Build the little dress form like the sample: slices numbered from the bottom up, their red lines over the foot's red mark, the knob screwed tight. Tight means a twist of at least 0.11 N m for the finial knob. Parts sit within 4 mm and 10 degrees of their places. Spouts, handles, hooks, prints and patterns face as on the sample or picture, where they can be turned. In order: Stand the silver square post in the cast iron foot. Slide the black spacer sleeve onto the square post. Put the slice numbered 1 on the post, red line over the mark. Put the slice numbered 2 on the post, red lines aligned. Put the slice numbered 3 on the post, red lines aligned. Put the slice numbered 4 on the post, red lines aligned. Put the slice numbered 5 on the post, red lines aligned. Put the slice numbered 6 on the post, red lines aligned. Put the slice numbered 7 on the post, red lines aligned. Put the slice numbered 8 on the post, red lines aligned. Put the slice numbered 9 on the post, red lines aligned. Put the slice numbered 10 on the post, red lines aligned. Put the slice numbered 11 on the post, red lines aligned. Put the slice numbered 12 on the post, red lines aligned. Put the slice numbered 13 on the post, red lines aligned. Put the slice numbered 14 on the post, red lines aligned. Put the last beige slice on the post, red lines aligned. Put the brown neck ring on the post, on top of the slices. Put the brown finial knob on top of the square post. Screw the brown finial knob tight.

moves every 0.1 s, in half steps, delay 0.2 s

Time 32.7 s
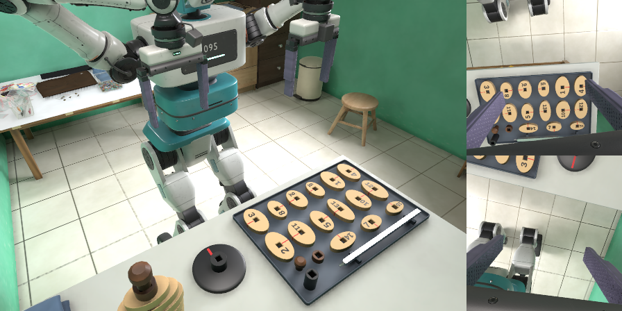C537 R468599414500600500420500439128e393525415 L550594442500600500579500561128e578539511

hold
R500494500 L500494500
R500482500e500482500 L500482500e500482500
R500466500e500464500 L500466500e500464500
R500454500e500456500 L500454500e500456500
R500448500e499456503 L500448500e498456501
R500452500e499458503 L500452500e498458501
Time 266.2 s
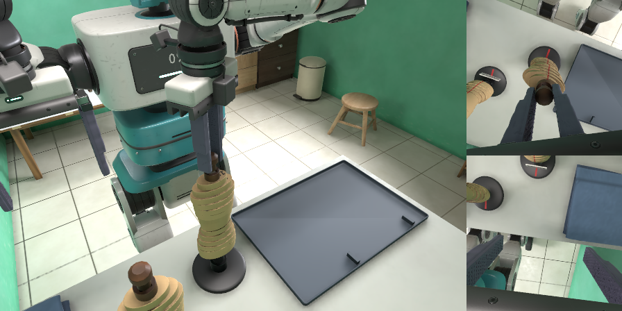C537 R433585336500600500416500445128e360523351 L491590356500600500556500583027e550531402

L500500500500606500500
L498500501500606500500e500516494
L498500501500604500500
L500500500500602500500
L500500500500588500500
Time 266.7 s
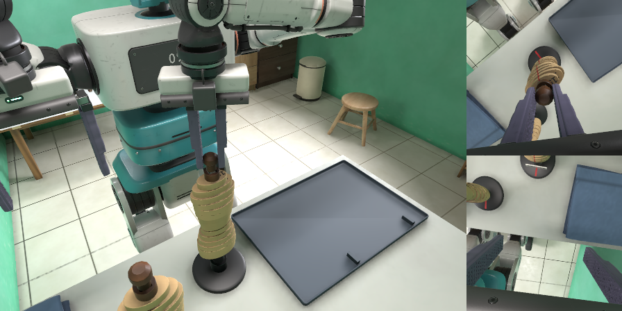C537 R433585336500600500416500445128e360523351 L491590356500600500600500496027e550537400

L500500500500566500500
L500500500500538500500
hold
hold
L500500500500500500510
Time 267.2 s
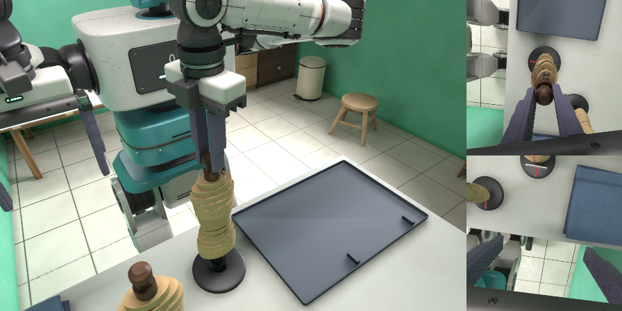C537 R433585336500600500416500445128e360523351 L491590356500600500573500432027e550541398

hold
hold
hold
L500500500500496500500
L500500500500472500500
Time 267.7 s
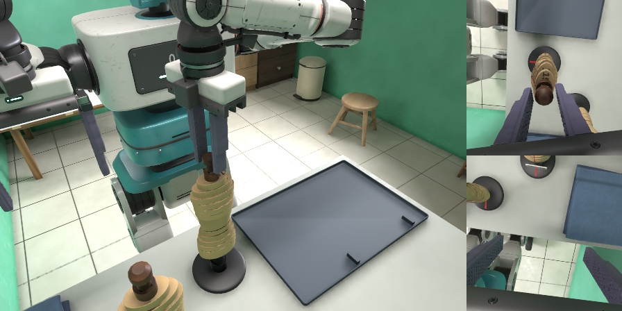C537 R433585336500600500416500445128e360523351 L491590356500600500573500432037e550541398

L500500500500446500500
L500500500500422500500
L500500500500404500500e502476510
L500500500500398500500
L500500500500396500500
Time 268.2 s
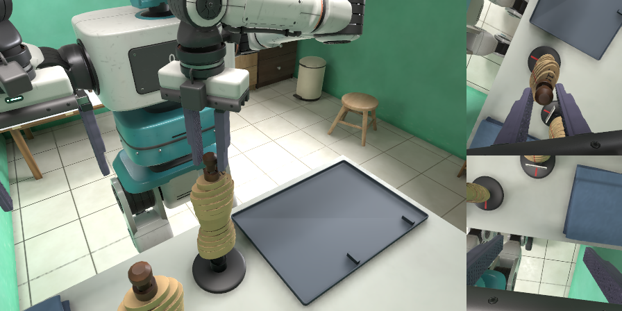C537 R433585336500600500416500445128e360523351 L491590356500600500596500473037e550539399

L500500500500396500500
L500500500500396500500
L500500500500396500500
L500500500500396500500e497472512
L500500500500396500500
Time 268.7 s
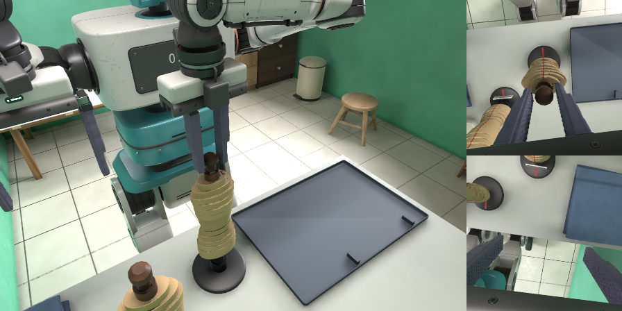C537 R433585336500600500416500445128e360523351 L491591356500600500568500573037e550532402

L500500500500396500500
L500500500500396500500
L500498500498396501500e491470515
L498500501498396501500
L500500500500398500500
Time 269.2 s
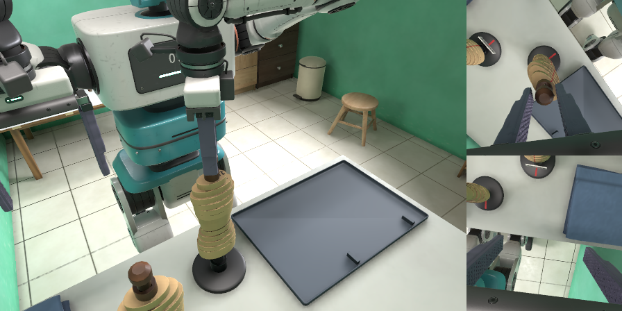C537 R433585336500600500416500445128e360523351 L491590356500600500475500597037e548524405

L500500500500414500500
L500500500500434500500
L501500502500464500500
L500500500
hold
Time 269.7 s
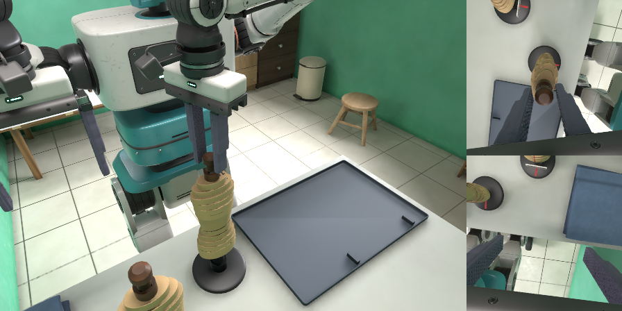C537 R433585336500600500416500445128e360523351 L491590356500600500419500559037e546520407

L500500500500500500495
hold
hold
L500500500500500500495
hold
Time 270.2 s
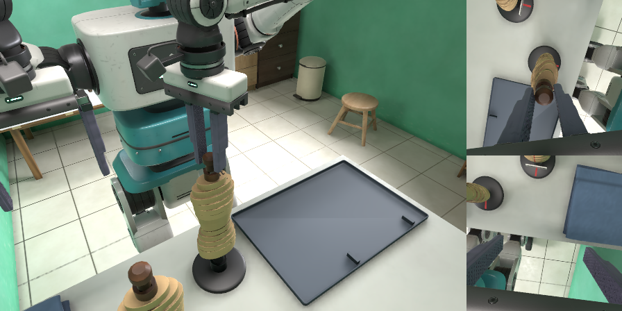C537 R433585336500600500416500445128e360523351 L491590356500600500418500558032e546519407

L500500500500500500495
hold
L500500500500500500495
L500500500500504500500
L500500500500526500500
L500500500500552500500e505510496
L500500500500576500500
